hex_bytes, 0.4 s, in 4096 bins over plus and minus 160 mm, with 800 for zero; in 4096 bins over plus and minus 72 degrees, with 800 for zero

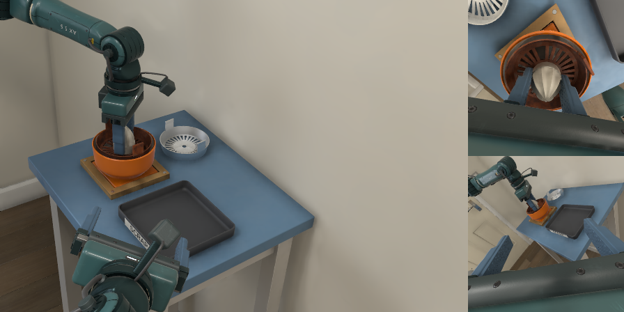R -78 535 564, 0 26 96, 95 30 -8, 110. L -162 677 976, -1 100 0, -19 -1 -98, 40. Base. Camera 755, 5 58 81, 100 -9 0

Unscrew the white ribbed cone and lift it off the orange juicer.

8008008008008008000007F77F98008037FD3BEB8A800800800
